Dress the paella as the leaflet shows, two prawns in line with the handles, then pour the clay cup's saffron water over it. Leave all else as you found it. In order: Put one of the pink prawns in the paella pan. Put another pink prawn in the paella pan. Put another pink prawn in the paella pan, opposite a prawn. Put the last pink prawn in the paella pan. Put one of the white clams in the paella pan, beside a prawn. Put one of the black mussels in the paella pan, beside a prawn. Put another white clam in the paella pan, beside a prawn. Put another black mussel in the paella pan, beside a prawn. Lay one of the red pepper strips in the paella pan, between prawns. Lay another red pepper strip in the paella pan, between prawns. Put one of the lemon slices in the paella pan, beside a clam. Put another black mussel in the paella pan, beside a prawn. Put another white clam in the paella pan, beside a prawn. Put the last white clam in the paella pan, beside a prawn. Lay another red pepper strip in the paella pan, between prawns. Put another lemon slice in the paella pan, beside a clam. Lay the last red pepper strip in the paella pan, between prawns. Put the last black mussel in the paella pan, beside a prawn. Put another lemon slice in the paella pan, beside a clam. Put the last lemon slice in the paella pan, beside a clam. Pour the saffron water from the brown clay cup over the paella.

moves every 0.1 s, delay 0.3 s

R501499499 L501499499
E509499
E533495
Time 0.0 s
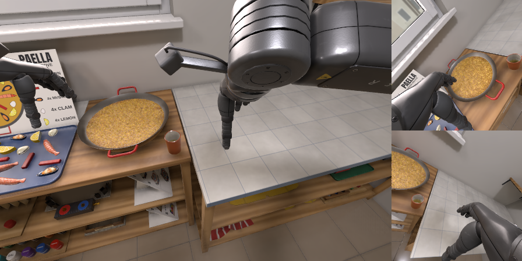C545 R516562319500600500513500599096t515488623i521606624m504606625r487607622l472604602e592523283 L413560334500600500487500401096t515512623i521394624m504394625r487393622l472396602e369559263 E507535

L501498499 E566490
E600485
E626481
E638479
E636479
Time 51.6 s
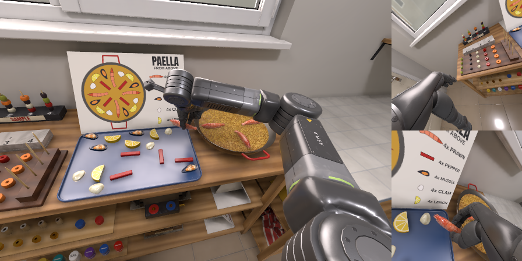C541 R506598378499600500547500588013t515532624i524559626m507559625r490543556l478542551e571557337 L364561239500600500562500421096t515512623i521394624m504394625r487393622l472396602e383560159 E461534

R557498552501533500500
R557499553501533500500
R553502549501531500500
R546508543501527499500
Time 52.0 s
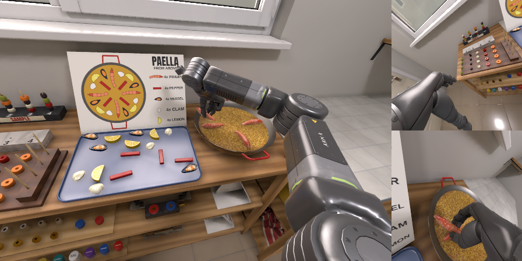C541 R528598398499600500581501559013t515532624i524559626m507559625r489543556l478542551e572557337 L364561239500600500562500421096t515512623i521394624m504394625r487393622l472396602e383560159 E461534

R535510532501521499500
R523507522501514499500
R512502512501508499500
hold
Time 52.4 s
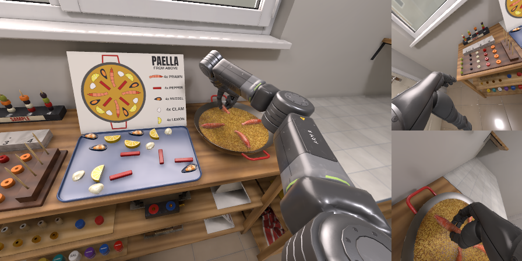C541 R547601414499600499597501525013t515532624i524559626m507559625r489543556l478542551e562557339 L364561239500600500562500421096t515512623i521394624m504394625r487393622l472396602e383560158 E461534

R501498501
hold
hold
hold
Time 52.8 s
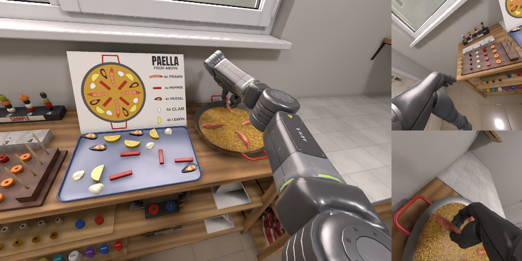C541 R550602417500600500598500518013t515532624i524559626m507559625r489543556l478542551e557557340 L364561239500600500562500421096t515512623i521394624m504394625r487393622l472396602e383560158 E461534

hold
R499499499
hold
R499499499
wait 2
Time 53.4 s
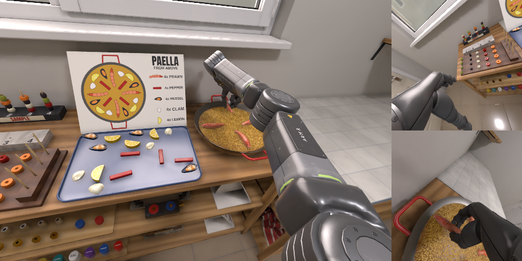C541 R550602418500600500598500518013t515532624i524559626m507559625r489543556l478542551e557557340 L364561239500600500562500421096t515512623i521394624m504394625r487393622l472396602e383560158 E461534

hold
R500505498
R500512497
R500517498
R501516499
R500512499
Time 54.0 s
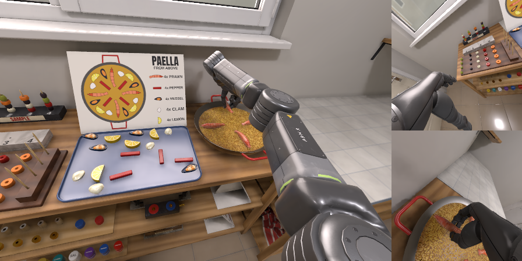C541 R550603417500600500598500518013t515532624i524559626m507559625r489543556l478542551e557558340 L364561239500600500562500421096t515512623i521394624m504394625r487393622l472396602e383560159 E461534

R501507499t502510497i499495498m499496498
R501503499t501503499i500498499m500499499
Rt500499500i500501500m500501500
R500499499t500499500i500501500m500501500
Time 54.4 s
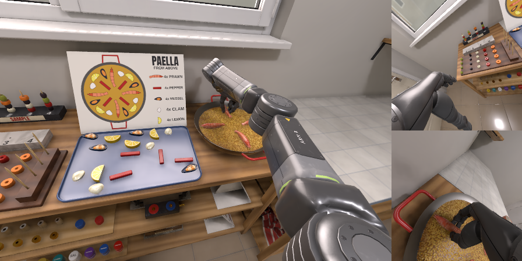C541 R549609417500600500598500518013t515532624i524559626m507559625r489543556l478542551e558561340 L364561239500600500562500421096t515512623i521394624m504394625r487393622l472396602e383560158 E461534

R500499499t500499500i500502500m500502500
Rt500498500i500502500m500502500
Rt500495500i500506500m500506500r500499501l500499501
Rt500496500r501497503
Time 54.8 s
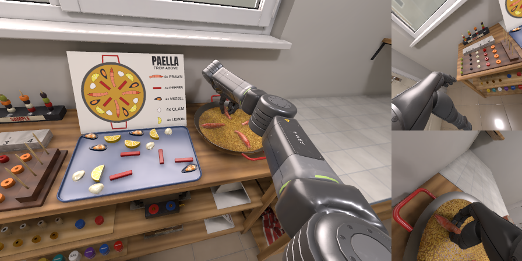C541 R550610417500600500598500518017t515530624i524561626m506561625r489543556l478542551e558561340 L364561239500600500562500421096t515512623i521394624m504394625r487393622l472396602e383560158 E461534

Rt500499500r500498506l501498505
Rl501499504
Rr500500503l501499506
Rr500500502
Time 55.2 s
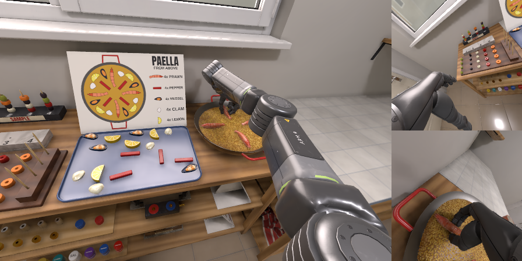C541 R549610417500600500598500518026t515525624i524567626m506566625r490540558l478541552e558561340 L364561239500600500562500421096t515512623i521394624m504394625r487393622l472396602e383560158 E461534

R501498499r500500502l500499503
Rr500500502l500500502
Rr500500502
R501499499r500500502
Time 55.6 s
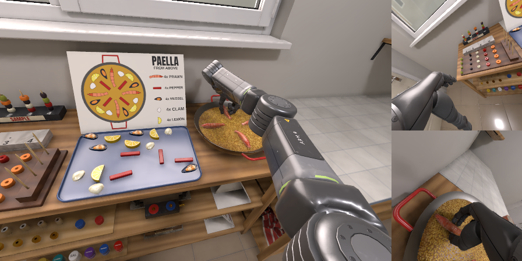C541 R550610417500600500598500518026t515526624i524567626m506567625r490540563l479539558e558561340 L364561239500600500562500421096t515512623i521394624m504394625r487393622l472396602e383560158 E461534

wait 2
R500491499500500501500e501493500
R500483498
R498473496
R493470492t500497500i500502500m500503500
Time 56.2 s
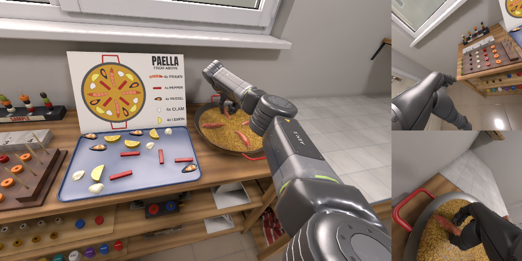C541 R550610417500600500598500518026t515526624i524567626m506567625r490540566l478539560e558560340 L364561239500600500562500421096t515512623i521394624m504394625r487393622l472396602e383560158 E461534

R484475485t500492500i500508500m500508500
R474485477500499500500t500492500m500508500
R462494468
R452498463500498500500e497497501
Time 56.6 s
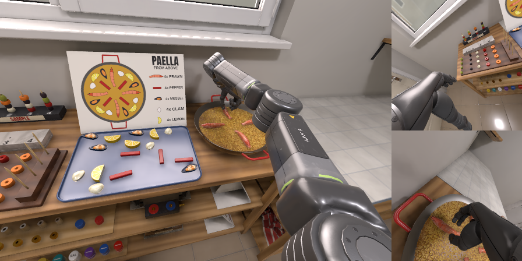C541 R548600415499600500598501518029t515525624i524568626m506569625r490540566l478539560e560556340 L364560239500600500562500421096t515512623i521394624m504394625r487393622l472396602e383560158 E461534

R444499461e489485501
R441499461500498500500e481477502
R438499463e470477502
R437499466499498500500e461481502
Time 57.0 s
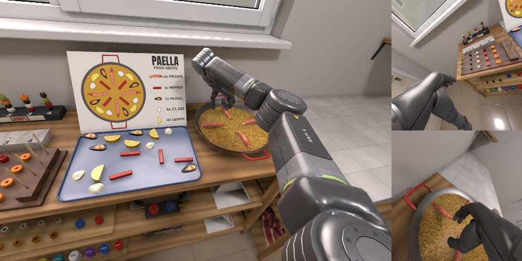C541 R532598404499600501598500520042t515518624i524575626m506576625r490540566l478539560e560555340 L364561239500600500562500421096t515512623i521394624m504394625r487393622l472396602e383560158 E461534

R436499470e454485500
R436503473499498501500e449488498
R443515479e448492496
R451526484e452495493
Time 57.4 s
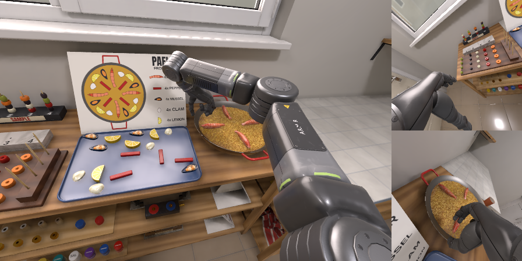C541 R509598391500600501597500523043t515518624i524575626m506576625r490540566l478539560e547547341 L364561239500600500562500421096t515512623i521394624m504394625r487393622l472396602e383560159 E461534

R467524490500499500500e463497493
R479512494e476499494
R491502497e489500497
hold
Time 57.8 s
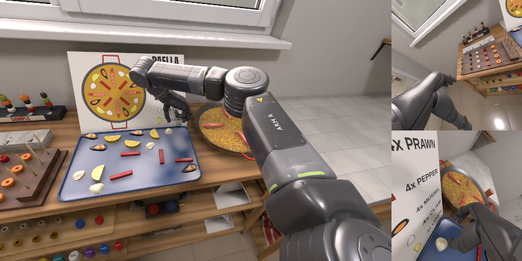C541 R488605383500600500597500524043t515518624i524575626m506576625r490540566l478539560e529545338 L364561239500600500562500421096t515512623i521394624m504394625r487393622l472396602e383560159 E461534

hold
hold
hold
hold
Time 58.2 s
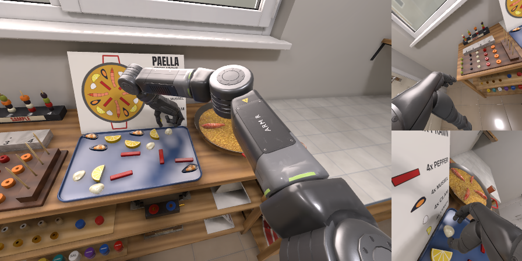C541 R484607382500600500597500524043t515518624i524575626m506576625r490540566l478539560e526545338 L364561239500600500562500421096t515512623i521394624m504394625r487393622l472396602e383560159 E461534

R502499500
hold
R502500501
hold
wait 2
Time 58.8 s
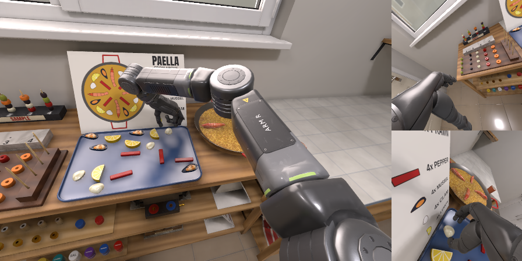C541 R484607382500600500597500525043t515518624i524575626m506576625r490540566l478539560e527545338 L364561239500600500562500421096t515512623i521394624m504394625r487393622l472396602e383560159 E461534

R502505498500501500500
R502512498
R502518498499501500500
R501519499t500503500i500496500m500497500
R501515499t500506500i500494500m500495500
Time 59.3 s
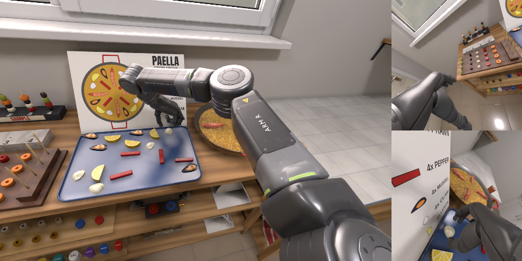C541 R484608382500600500597500524043t515518624i524575626m506576625r490540566l478539560e527546338 L364561239500600500562500421096t515512623i521394624m504394625r487393622l472396602e383560159 E461534

R501510500i500494500m500495500
Rt500505500i500494500m500495500
Rt500504500i500494500m500495500
Rt500504500i500494500m500495500
